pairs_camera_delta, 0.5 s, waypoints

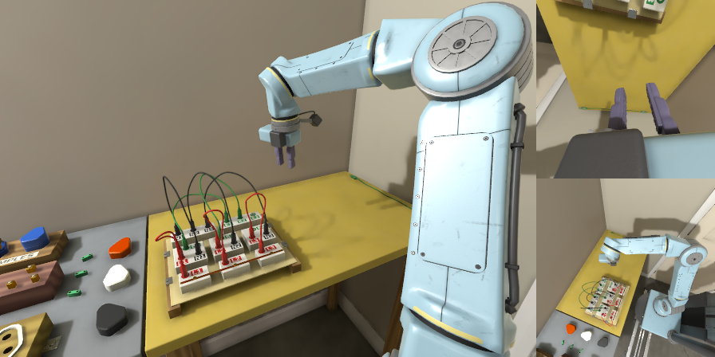R 55 -41 624, 13 86 50, -72 -26 65, 27. Camera 426, -4 -91 -41

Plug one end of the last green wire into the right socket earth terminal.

position x=+162 y=+40 z=+13 rotation rx=+10.5 ry=+31.5 rz=-3.2
